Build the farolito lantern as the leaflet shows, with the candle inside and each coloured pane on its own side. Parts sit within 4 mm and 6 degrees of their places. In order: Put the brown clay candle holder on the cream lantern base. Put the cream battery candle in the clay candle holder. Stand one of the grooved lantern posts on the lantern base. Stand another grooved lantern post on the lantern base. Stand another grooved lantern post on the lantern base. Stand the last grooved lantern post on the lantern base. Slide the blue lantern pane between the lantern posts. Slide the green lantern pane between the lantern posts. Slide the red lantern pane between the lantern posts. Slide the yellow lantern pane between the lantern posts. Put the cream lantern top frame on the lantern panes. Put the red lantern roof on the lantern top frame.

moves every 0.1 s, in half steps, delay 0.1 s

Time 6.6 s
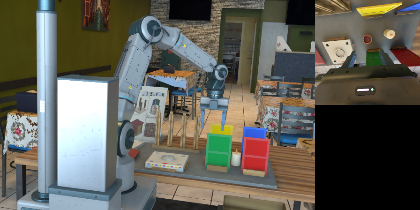C510 R557591608499600500597500478070e487495567

R501596501501502499500
R501576499
R499554499
R500530497
R500514500
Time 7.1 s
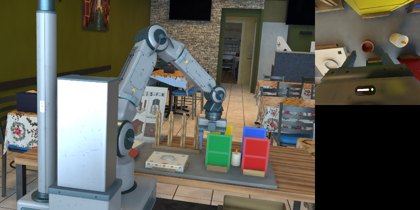C510 R557611608500600500597500477070e492502576

hold
R500502500
hold
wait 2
R500514503
R502530504
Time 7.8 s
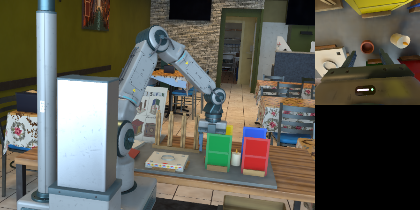C510 R557612608500600500597500477070e493503577

R502538504
R501534501
R499528499
R499522499
R500512500
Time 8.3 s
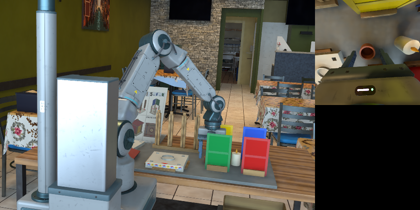C510 R557621609500600500597500477070e495506580

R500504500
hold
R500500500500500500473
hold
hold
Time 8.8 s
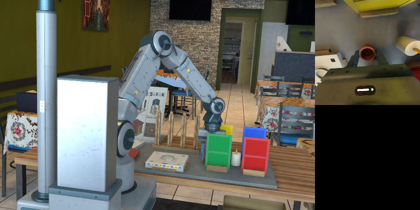C510 R557622609500600500597500477047e496507581

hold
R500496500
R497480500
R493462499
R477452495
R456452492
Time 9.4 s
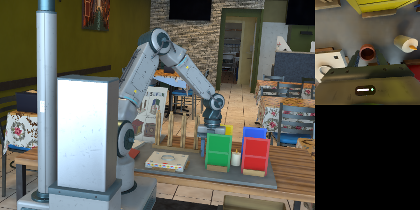C510 R556617609500600500597500477047e494505579

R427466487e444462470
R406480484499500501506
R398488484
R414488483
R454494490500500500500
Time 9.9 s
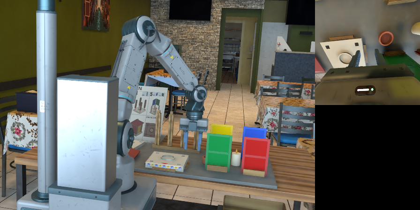C510 R535610605500600500597500477043e481495570

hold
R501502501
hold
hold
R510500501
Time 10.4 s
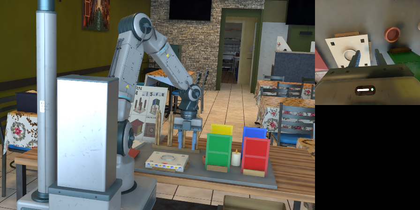C510 R532609605500600500597500477043e478493567

R526502505500500500526
R546506507
R563508512
R573508513500498500500
R570508513
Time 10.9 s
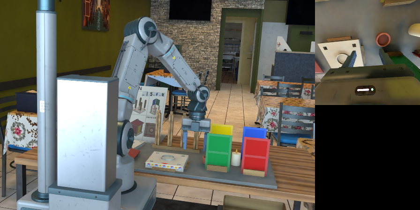C510 R542610607500600500597500477069e482496571

R558506511
R544504508
R528502505
R516502501
R507500501
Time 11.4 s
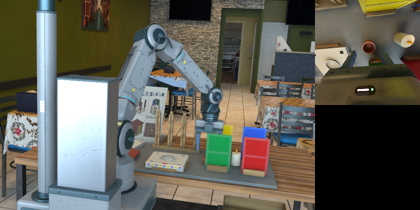C510 R555612608500600500598500478069e491501576

hold
hold
R500502500
R501516501
R504530501
R504538501
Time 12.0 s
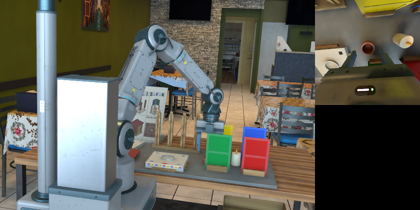C510 R555613609500600500597500478069e492502577

R503536500
R500530500
R500522500
R499512499
hold
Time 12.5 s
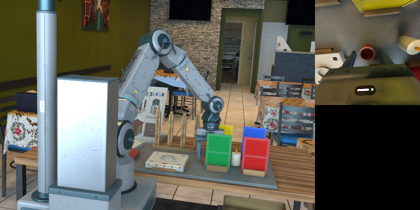C510 R556621609500600500597500478069e495506580

hold
R500500500500500500474
hold
hold
hold
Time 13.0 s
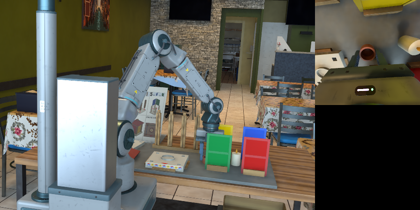C510 R556622609500600500597500478047e495506580

R500498500
R500482500500500500496
R494462500
R477450495e467474480
R456452492
R430464490
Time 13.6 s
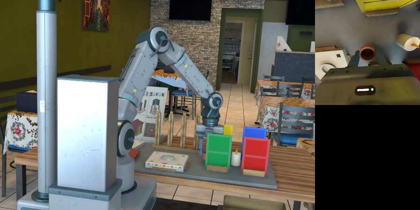C510 R554616608500600500597500478047e492503577

R412478484
R402486482
R400486481
R403488484
R409490484
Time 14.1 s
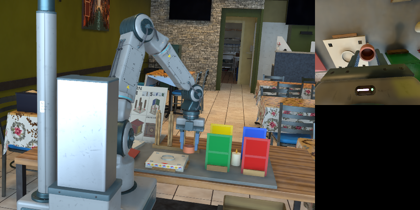C510 R532609605500600500597500478047e478493566

R423494486
R440502488
R463516493
R483526498
R494524500
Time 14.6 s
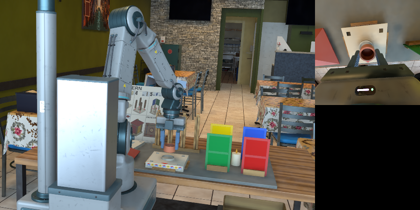C510 R514609601500600500597500478047e471488557

R500514500
R500504500
hold
R500500500
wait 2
R500502500
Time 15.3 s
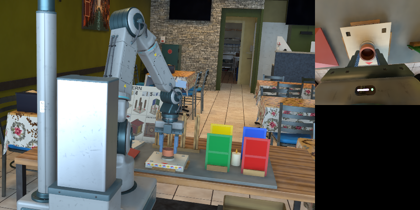C510 R513613602500600500597500478047e471489560

R500504500
R499508501
R499510501
R500512500
R501512501
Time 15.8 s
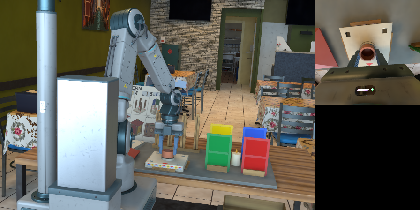C510 R513615602500600500597500478047e471490561

R501512501
R500508500
hold
R500500500
hold
hold
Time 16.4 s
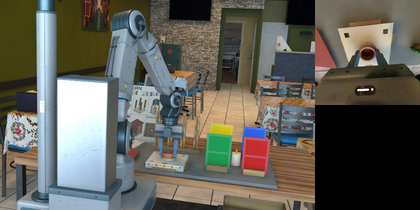C510 R513616602500600500597500478047e472490563

hold
hold
hold
R500500500500500500513
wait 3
R501490499
R501472499
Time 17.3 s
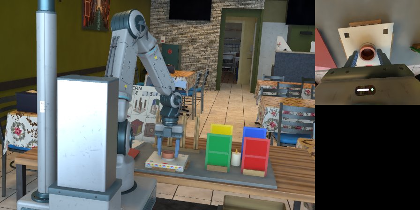C510 R513616602500600500597500478060e472490563

R510454501
R528448502
R554456504
R581472507
R599484510
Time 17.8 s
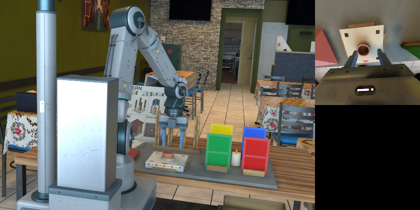C510 R519606602500600500598500478060e472488557

R607490512
R606492509
R606492509500498500500
R605492510
R607492512
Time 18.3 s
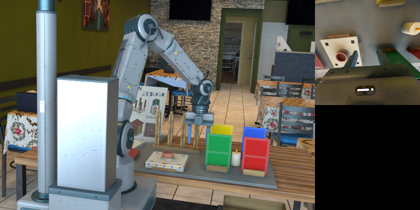C510 R546603604499600500598501478060e484494567

R606492509e557540536
R606492509e559544533
R601492509e560544526
R591492508e559542519
R574500506
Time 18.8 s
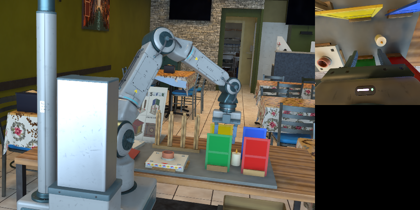C510 R573601607499600500598501478060e500505576

R550512505
R527518503
R510514501
R503506500
hold
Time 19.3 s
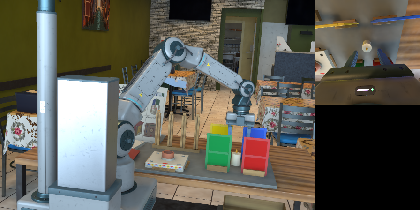C510 R585603608499600500598501478060e509512579

R500502500
hold
hold
hold
R496522499
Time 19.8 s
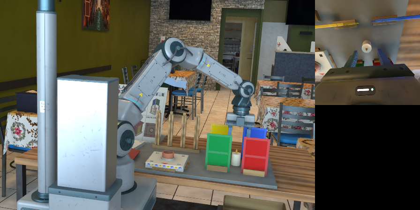C510 R585604608500600500598500478060e509512579

R493544499
R496558499
R499556499
R499546499
R499532501
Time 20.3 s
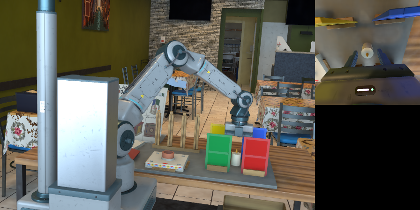C510 R584615608500600500598500478060e511515581

R501516501
R500506500
hold
R499498501500500500472
hold
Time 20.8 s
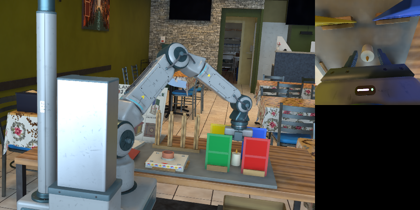C510 R584618608500600500598500478055e512517582

R500500500
hold
R499496499
R496482499
R490466499
R467462497
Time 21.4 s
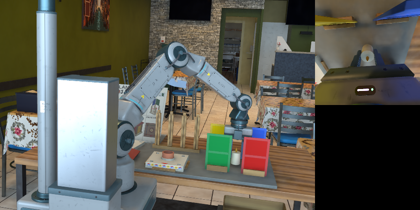C510 R583616608500600500598500478036e511516581

R440468494
R416474493e434450485
R401476492
R394478491
R393478488
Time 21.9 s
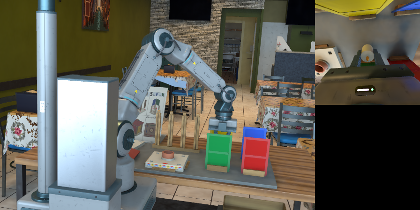C510 R564609606500600500598500478036e498505577

R393478488
R392478490
R394478491
R394478491
R396480491
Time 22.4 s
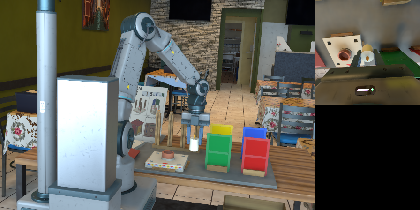C510 R537603604500600500598500478036e480492565

R399480491
R415486492
R433494493
R459512497
R480526498
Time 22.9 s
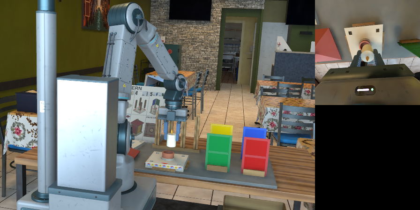C510 R515600602500600500598500478036e471486550

R494526500
R500514500
hold
hold
R500500500
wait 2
R500502500
R500506500
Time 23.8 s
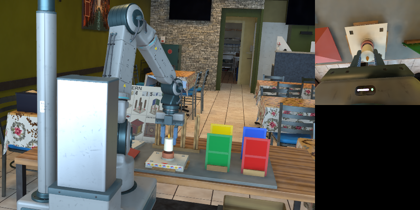C510 R513604602500600500598500478036e471486553

R500510500
R500512500
R500512500
R500512500
R500512500503500500500e495504512
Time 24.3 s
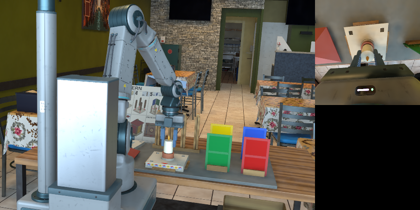C510 R513607602500600500598500479036e471487555

R500512500e495504512
R500510500500500500500e499504510
R500512500
R500512500
R500512500
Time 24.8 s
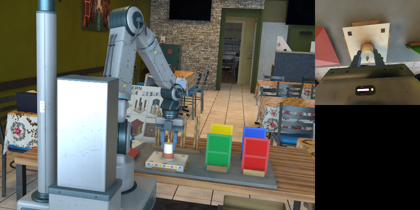C510 R513610602500600500598500478036e471488557

R500510500
hold
hold
R500500500
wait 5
R500500500500500500514
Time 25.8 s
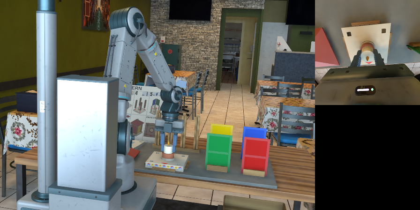C510 R513612602500600500598500478036e471489559

hold
hold
hold
R500490500
R500470500
R505452507
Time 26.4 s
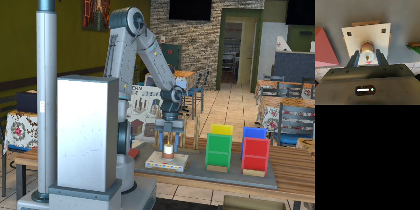C510 R513610602500600500598500478050e471489559

R516444521
R531444543
R545446563
R555448576500500500494
R558448581
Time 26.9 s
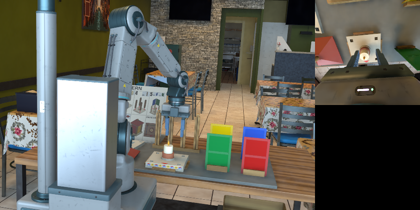C510 R521596612500600500598500478050e471488557

R558448581
R558448581
R560448580
R560450580
R555452576500500500500
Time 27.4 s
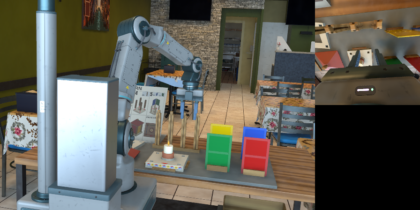C510 R536582633500600500598500478044e477495572

R548458566
R539472552
R527494536e518532533
R515508522
R505510510
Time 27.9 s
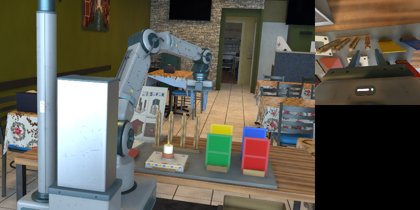C510 R546575647500600500598500478044e485506584

R503504503
R501502499
hold
hold
hold
R499522499
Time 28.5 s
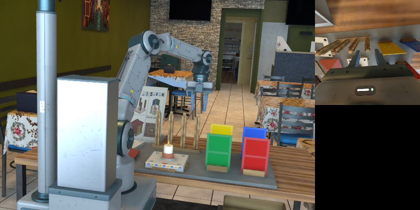C510 R547577647500600500598500478044e485507585

R500544497
R500558497500498500500
R500554500
R500544500
R500532500
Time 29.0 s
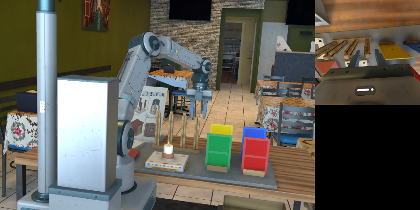C510 R547587647500600500598500479044e486508587

R500518500
hold
hold
R500498500500500500469
hold
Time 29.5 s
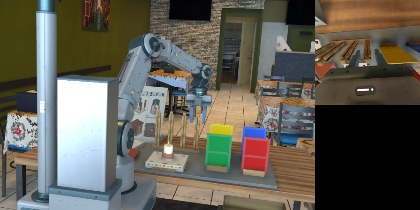C510 R547591647500600500598500479044e486509588

hold
hold
R500498500
R500482500500500500492
R500466497
R495456487
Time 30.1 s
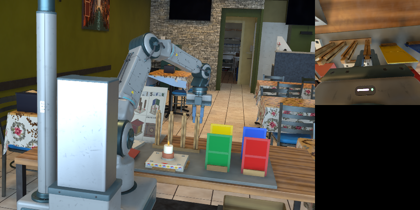C510 R547590647500600500598500479020e486509587

R491460475
R481472447
R472486422
R465490405
R464492401
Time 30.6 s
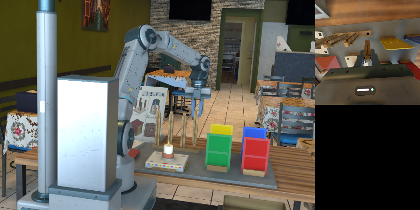C510 R543582637500600500598500479020e482500578

R464492398e466450419
R464492398
R464492398
R465494397
R464494398
